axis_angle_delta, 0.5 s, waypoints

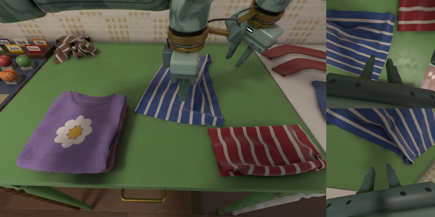R 650 -215 908, 24 4 -97, 75 62 22, 28. L 518 -53 902, 3 -7 -100, -98 18 -4, 28. Base. Head 0 50. Camera 244 0 1159, 64 0 -77, 0 -100 0

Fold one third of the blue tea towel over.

right position: -9.8 4.3 -1.2; rotation: 0.13 0.34 -0.93 33.8
left position: 1.1 7.7 -0.3; rotation: 0.86 0.29 -0.43 3.4
base: 0.0 0.0 0.0
